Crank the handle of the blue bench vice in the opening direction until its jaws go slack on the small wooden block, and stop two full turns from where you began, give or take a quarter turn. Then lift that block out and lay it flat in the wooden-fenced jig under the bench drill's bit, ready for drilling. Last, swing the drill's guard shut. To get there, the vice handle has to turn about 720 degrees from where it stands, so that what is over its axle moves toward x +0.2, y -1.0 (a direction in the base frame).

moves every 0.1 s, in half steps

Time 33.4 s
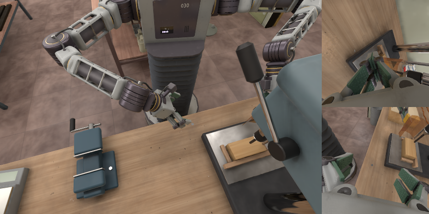C560 R516634323565573519528500404112e399598376 L604640324507570429507429430000e664594443

L412496500500486500500e477450405
L418494487500486500500
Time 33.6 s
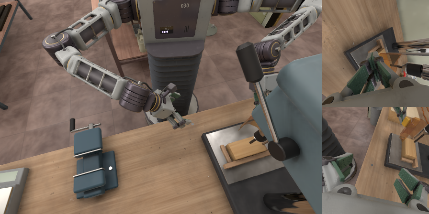C560 R516634323565573519528500404112e399598376 L595640324511570430511429430000e662589434

L422496477500488500500
L439496473500490500500
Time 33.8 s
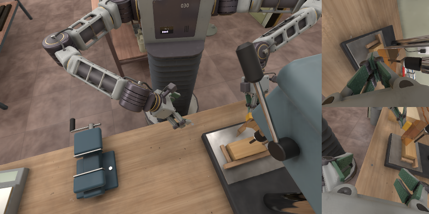C560 R516634323565573519528500404112e399598376 L587640322514571431514429431000e658585423

L454496476500492500500
L470496479500492500500
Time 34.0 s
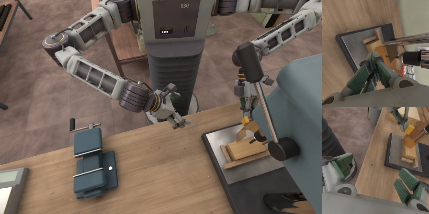C560 R516634323565573519528500404112e399598376 L582640319517571431516429431000e654582416

L476496482500494500500
L483496486
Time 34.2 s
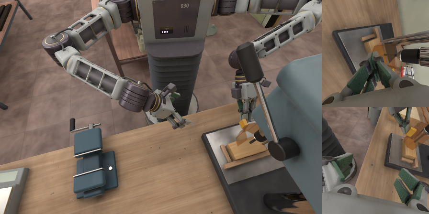C560 R516634323565573519528500404112e399598376 L579640316518571432518429432000e652581411

L488496489500498500500
L491496492
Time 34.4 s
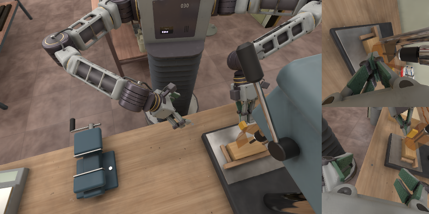C560 R516634323565573519528500404112e399598376 L578640315519571432519430432000e650581409

L492496493
L492496493497500500500
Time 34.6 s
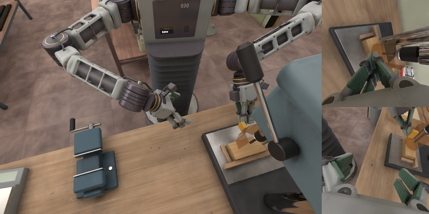C560 R516634323565573519528500404112e399598376 L578640314519571432519430431000e650580408

L491496492
L491496492500500500500
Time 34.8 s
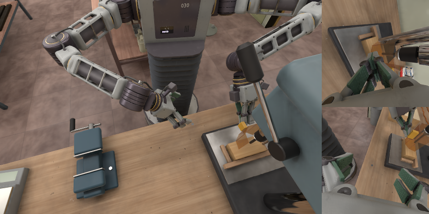C560 R516634323565573519528500404112e399598376 L578640314520570432519429432000e649580408

hold
R496498502
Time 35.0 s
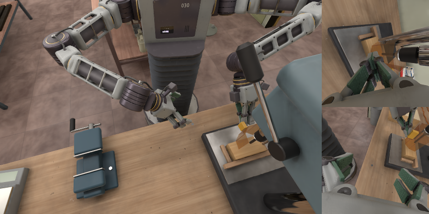C560 R516634323565573519528500404112e399598376 L578640313520571433519430432000e649580407

hold
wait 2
L491492513e502494504
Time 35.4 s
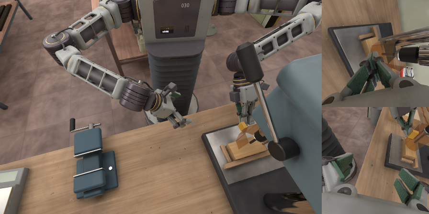C560 R516634323565573519528500404112e399598376 L578640313520571433519430432000e649580407

L492490533e507494514
L496484563
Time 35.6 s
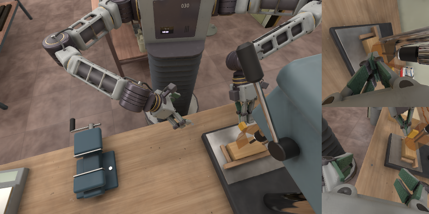C560 R516634323565573519528500404112e399598376 L578639316520571432519429432000e650579409

L503478585500500500540
R500494506 L511472594499500502540
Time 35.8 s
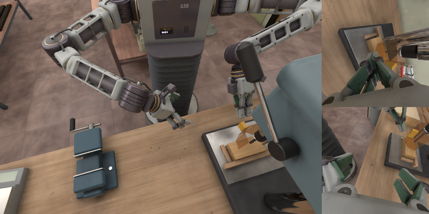C560 R515634323565573519528500404112e399598376 L577637324520571432519429432000e653580414

R500496503 L513470594500500500540
R502498501 L515470590500500500540
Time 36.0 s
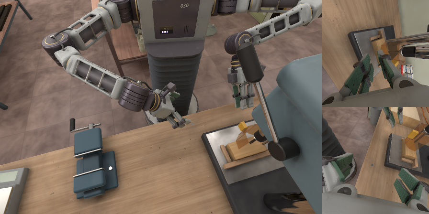C560 R516634323565573519528500404112e399598376 L579634334519570432520429432032e656582420

R500500500 L510478562500500500540e515506540
R497498500 L502490528501500498540
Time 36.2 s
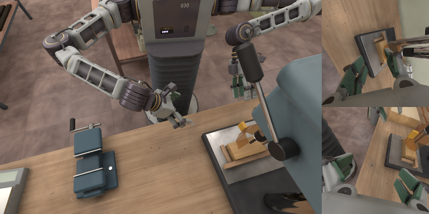C560 R516634323565573519528500404112e399598376 L580632341519570431520429433064e659583426

L498494506501500498540
L499498502501500498530
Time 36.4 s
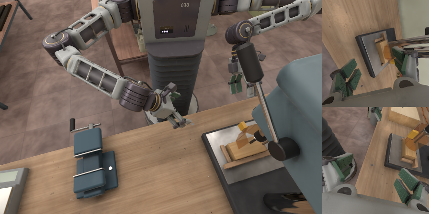C560 R516634323565573519528500404112e399598376 L580632342519570432519429432101e659583426

hold
hold
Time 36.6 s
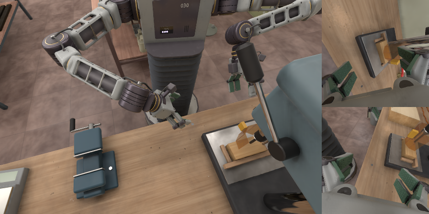C560 R516634323565573519528500404112e399598376 L580632342520571432519429432112e659583426

hold
hold
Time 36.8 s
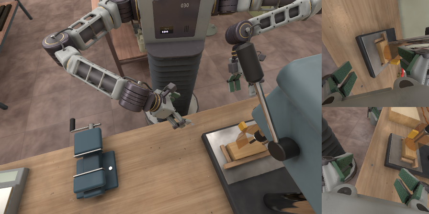C560 R516634323565573519528500404112e399598376 L580632342520571432519429432112e659583426

R499498502
hold
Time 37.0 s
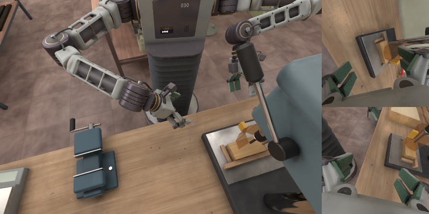C560 R516634323565573519528500404112e399598376 L580632342520571432519429432112e659583426

hold
hold
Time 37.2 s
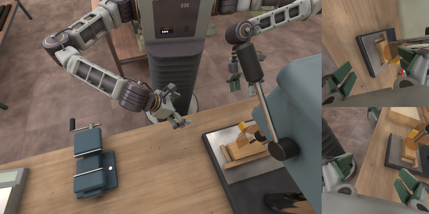C560 R516634323565573519528500404112e399598376 L580632342520571432519429432112e659583426

hold
hold
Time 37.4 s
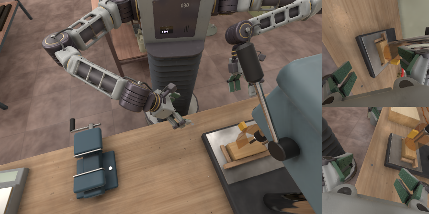C560 R516634323565573519528500404112e399598376 L580632342520571432519429432112e659583426

hold
hold
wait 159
done
